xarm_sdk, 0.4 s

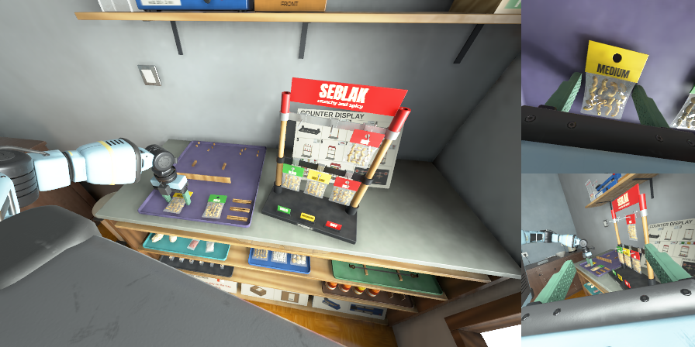R 362 -366 293, 40 90 18, 91 -40 -1, 101. L 439 500 18, 0 0 -100, 18 -98 0, 75. Base. Head 21 42. Camera 111 30 584, 69 26 -67, 35 -94 0
right.set_servo_cartesian([361.7, -365.8, 293.5, -1.7, -79.3, -112.2])
right.set_gripper_position(780)
left.set_servo_cartesian([439.1, 500.1, 17.7, -179.9, 0.0, 10.1])
left.set_gripper_position(580)
base.move(0.0, 0.0, 0.0)
head.move(20.7, 42.0)

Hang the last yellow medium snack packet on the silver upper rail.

left.set_servo_cartesian([439.4, 499.6, 17.7, -179.9, -0.1, 10.1])
left.set_gripper_position(278)
